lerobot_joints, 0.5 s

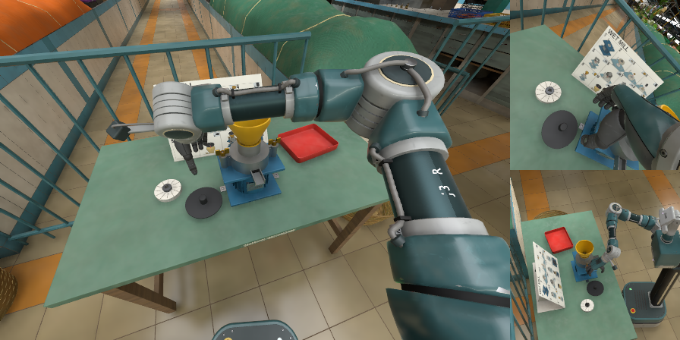R joints 105 12 -95 103 67 -77 82, 506 142 214, 0 0 -100, 97 24 0, 70, tips 15 4 124, 21 89 125, 4 89 125, -13 90 122, -27 89 109. Torso joints 606. Base. Head -3 47. Camera 133 -6 566, 67 -4 -74, -6 -100 0
{"j1.pos": 105.3, "j2.pos": 12.1, "j3.pos": -95.2, "j4.pos": 103.4, "j5.pos": 67.2, "j6.pos": -77.3, "j7.pos": 82.0, "grip.pos": 72, "thumb_x.pos": 14.7, "thumb_y.pos": 4.4, "thumb_z.pos": 124.4, "index_x.pos": 21.3, "index_y.pos": 88.9, "index_z.pos": 125.4, "middle_x.pos": 3.5, "middle_y.pos": 89.2, "middle_z.pos": 125.4, "ring_x.pos": -12.5, "ring_y.pos": 90.1, "ring_z.pos": 121.9, "little_x.pos": -26.7, "little_y.pos": 88.8, "little_z.pos": 108.9, "t1.pos": 606.1, "forward.pos": 0.0, "left.pos": 0.0, "turn_left.pos": 0.0, "pan.pos": -3.5, "tilt.pos": 47.4}

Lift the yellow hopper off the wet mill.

{"j1.pos": 111.9, "j2.pos": 20.8, "j3.pos": -87.7, "j4.pos": 98.7, "j5.pos": 78.2, "j6.pos": -81.0, "j7.pos": 66.4, "grip.pos": 72, "thumb_x.pos": 14.8, "thumb_y.pos": 4.6, "thumb_z.pos": 124.4, "index_x.pos": 21.3, "index_y.pos": 88.5, "index_z.pos": 125.3, "middle_x.pos": 3.6, "middle_y.pos": 89.0, "middle_z.pos": 125.3, "ring_x.pos": -12.5, "ring_y.pos": 90.4, "ring_z.pos": 121.9, "little_x.pos": -26.6, "little_y.pos": 88.8, "little_z.pos": 108.8, "t1.pos": 605.3, "forward.pos": -0.1, "left.pos": 0.2, "turn_left.pos": 0.0, "pan.pos": -3.5, "tilt.pos": 47.4}
